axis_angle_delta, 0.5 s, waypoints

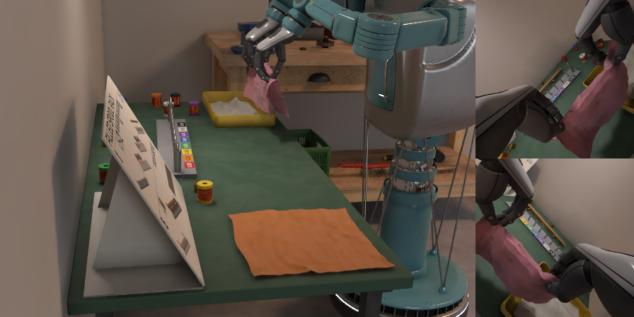R 509 -58 187, -6 0 -100, 99 12 -6, 2, tips 15 39 122, 21 54 124, 4 58 124. L 513 107 187, -6 0 -100, -99 16 6, 0, tips 17 -39 123, 21 -54 125, 4 -55 125. Base. Camera 898 1695 535, -17 -92 -34, -98 18 3

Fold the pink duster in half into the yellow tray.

right position: -2.7 -5.9 -0.2; rotation: 0.08 0.95 0.31 1.9; gripper: 0.0; thumb: 0.0 0.2 -0.1; index: 0.0 -0.2 0.0; middle: 0.0 0.0 0.0
left position: -2.8 -5.9 -0.1; rotation: 0.03 -0.96 -0.28 2.8; gripper: 0.0; thumb: -0.1 -0.4 -0.1; index: 0.0 0.4 -0.2; middle: 0.0 0.1 -0.1
base: 0.0 0.0 0.0
